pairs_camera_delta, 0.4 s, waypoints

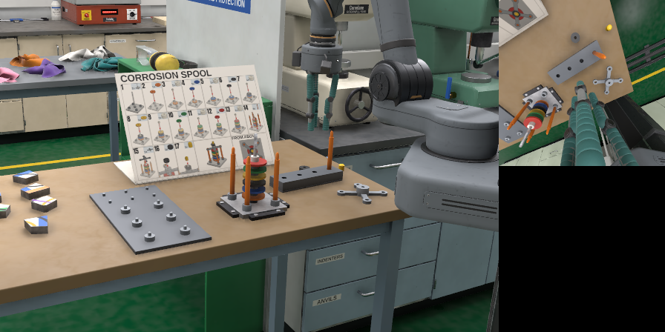R 172 -107 1656, -3 95 31, 72 -19 66, 30. Camera 1401, 3 -95 -32

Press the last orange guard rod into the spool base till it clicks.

position x=+48 y=-7 z=+74 rotation rx=+0.6 ry=+1.4 rz=+0.4
